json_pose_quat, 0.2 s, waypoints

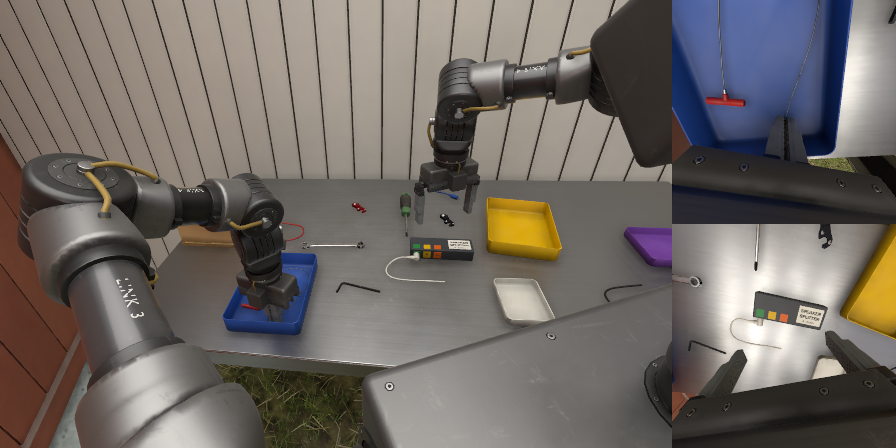R 607 -179 142, 0 0 -100, 0 -100 0, 110. L 538 232 17, 1 0 -100, -66 -75 -1, 3. Camera 4 214 584, 81 -19 -55, -27 -96 -7
{"right": {"position": [0.607, -0.179, 0.142], "rotation": [0.000, 1.000, 0.000, 0.000], "gripper": 0.110}, "left": {"position": [0.538, 0.232, 0.017], "rotation": [0.002, -0.935, 0.354, -0.002], "gripper": 0.003}}

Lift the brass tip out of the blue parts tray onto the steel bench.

{"left": {"position": [0.539, 0.233, 0.032], "rotation": [0.003, -0.935, 0.354, -0.002], "gripper": 0.000}}
